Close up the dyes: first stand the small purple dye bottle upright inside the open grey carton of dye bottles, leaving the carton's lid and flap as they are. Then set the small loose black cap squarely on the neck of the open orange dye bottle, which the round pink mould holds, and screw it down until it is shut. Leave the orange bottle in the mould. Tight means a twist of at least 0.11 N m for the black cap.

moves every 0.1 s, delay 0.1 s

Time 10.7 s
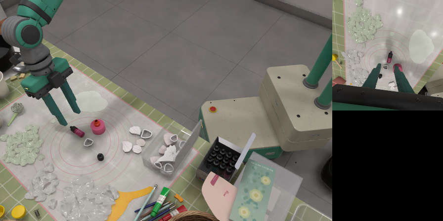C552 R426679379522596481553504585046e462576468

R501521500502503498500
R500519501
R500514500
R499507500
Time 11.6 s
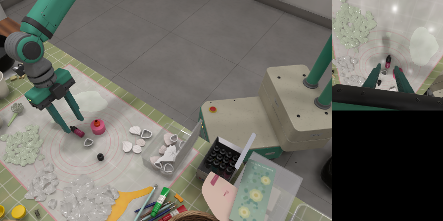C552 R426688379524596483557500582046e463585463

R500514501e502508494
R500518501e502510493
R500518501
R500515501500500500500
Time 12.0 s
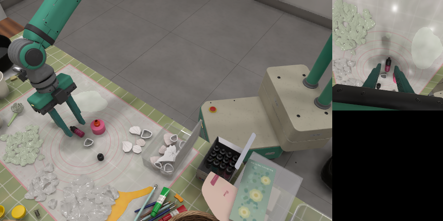C552 R426694379524596483556500583046e463588461

R500511501
R500506499
hold
hold
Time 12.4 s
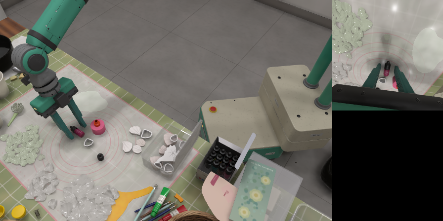C552 R426699379524596483557500582046e464592461

hold
R500499499500500500460
R500499499500500500460
R500500500500500500463
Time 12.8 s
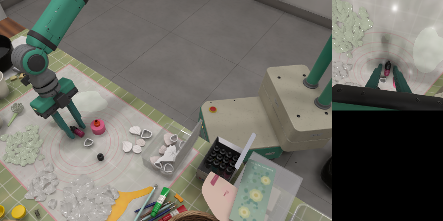C552 R426698379524596483556500583022e464592460

R500500501
R500499501
R500493500
R500485500499498502500
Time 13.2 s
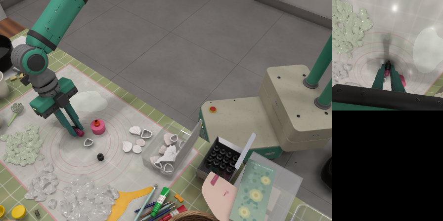C552 R425698379524596483557500583018e464591460

R497479501492490509500e493475529
R494476502484482517500
R493479502480477523500
R493485500480475526500e498483556
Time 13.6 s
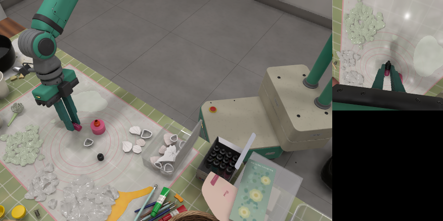C552 R424689379511595472538522590018e461583471

R493491501482475529500
R493492501484476530500
R495494501488481527500e502486525
R497496500491486522500e502486512
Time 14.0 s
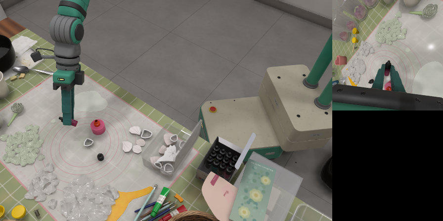C552 R421685380486585449490550586018e461576492

R500498499493488518500e502507518
R500499500494489517500e506537534
R497499501494489521500e513565547
R494498502494488525500e520574547
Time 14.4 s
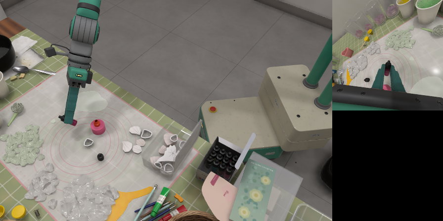C552 R421685380474574438461551577018e462579501

R493498502494488528500e525574541
R494500502494488532500e533579536
R495501502494488536500e543586531
R495502503495490538500e551588523
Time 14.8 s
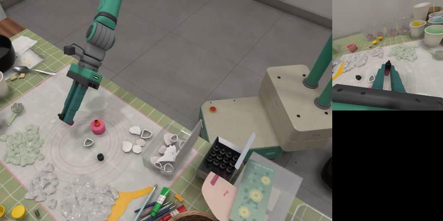C552 R419684380459554426429532563018e472609519

R496504503496492537500
R498510503497495526500
R499516501498499512500
R500518500
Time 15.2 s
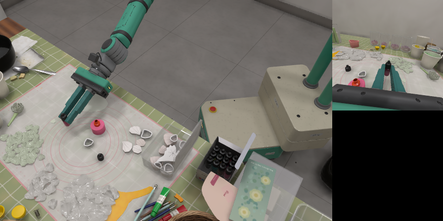C552 R418687382449530419416501554018e491640525

R500516500
R500511501
R500508500
hold
